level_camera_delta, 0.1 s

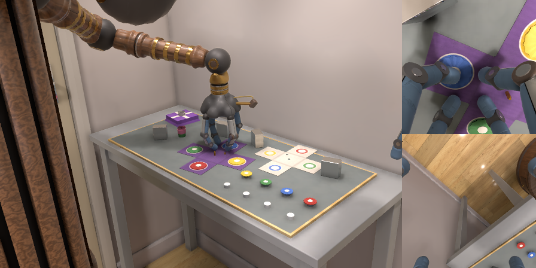R 423 356 620, 0 100 0, -65 0 76, 195, tips 0 -110 179, 109 0 179, 0 109 179, -109 0 179. L 35 567 1268, 0 100 0, 50 0 -87, 42, tips 0 31 179, 30 0 178, 0 -31 179, -31 0 179. Camera 598, -3 39 92, 100 7 0

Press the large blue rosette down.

R500500500500500500500i500500500r500500500 L500490497500500501516t500509500i514500501m500491500r491500500
